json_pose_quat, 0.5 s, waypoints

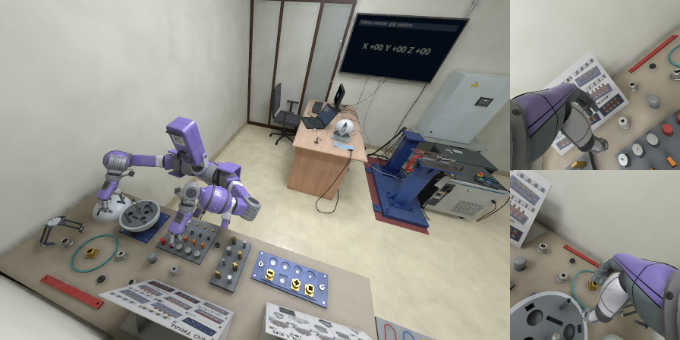R 531 -201 242, 0 0 -100, 100 -1 0, 54, tips 15 12 124, 24 81 126, 7 82 125, -10 40 66. L 528 201 243, 0 0 -100, -100 0 0, 54, tips 15 -12 125, 24 -81 125, 6 -81 126, -10 -40 66. Base. Camera 824 644 1000, -73 -28 -63, -40 92 6
{"right": {"position": [0.531, -0.201, 0.242], "rotation": [0.000, -0.709, -0.705, -0.001], "gripper": 0.054, "thumb": [0.015, 0.012, 0.124], "index": [0.024, 0.081, 0.126], "middle": [0.007, 0.082, 0.125], "ring": [-0.010, 0.040, 0.066]}, "left": {"position": [0.528, 0.201, 0.243], "rotation": [0.002, 0.706, -0.708, -0.001], "gripper": 0.054, "thumb": [0.015, -0.012, 0.125], "index": [0.024, -0.081, 0.125], "middle": [0.006, -0.081, 0.126], "ring": [-0.010, -0.040, 0.066]}, "base": [0.000, 0.000, 0.000]}

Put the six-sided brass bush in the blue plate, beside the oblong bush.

{"right": {"position": [0.531, -0.201, 0.243], "gripper": 0.055, "ring": [-0.010, 0.040, 0.065]}, "left": {"position": [0.527, 0.201, 0.243], "rotation": [0.002, 0.707, -0.708, 0.000], "middle": [0.006, -0.081, 0.125], "ring": [-0.010, -0.041, 0.066]}, "base": [0.041, -0.071, -0.142]}
